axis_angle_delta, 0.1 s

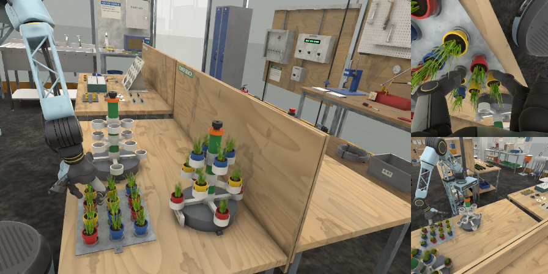R 313 -573 830, 25 13 -96, -46 89 0, 59, tips 0 -42 176, 30 125 157, 0 40 178, -30 123 159. Camera -14 -1368 1408, 69 62 -37, 69 -72 10

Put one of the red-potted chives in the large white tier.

position: 0.0 0.0 -0.4; gripper: 5.9; thumb: 0.0 0.0 0.0; index: 0.0 0.0 0.0; middle: 0.0 0.0 0.0; ring: 0.0 0.2 -0.2
